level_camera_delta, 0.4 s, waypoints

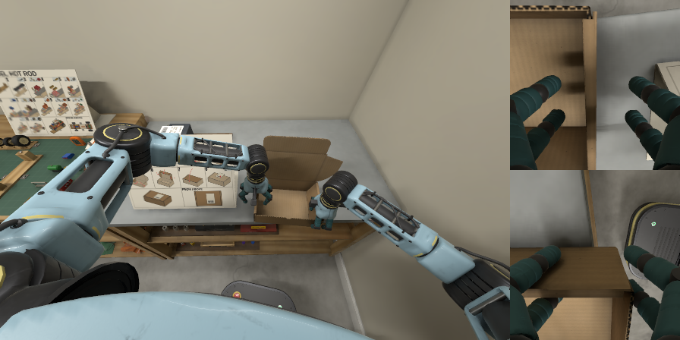R 234 609 255, 2 100 3, -10 3 -99, 55, tips 19 -38 131, 19 34 131, -19 34 131, -19 -34 131. L 3 586 325, -1 100 0, -100 -1 10, 60, tips 18 38 131, 19 -38 131, -19 -38 131, -19 38 131. Base. Camera 1432, 0 79 62, 100 0 0

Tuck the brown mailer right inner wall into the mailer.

R505513492503500488512t500496501i500508500m500507500r500492501 L500500500500500500501t500499500i500499500m500500500r500500500 B500500500
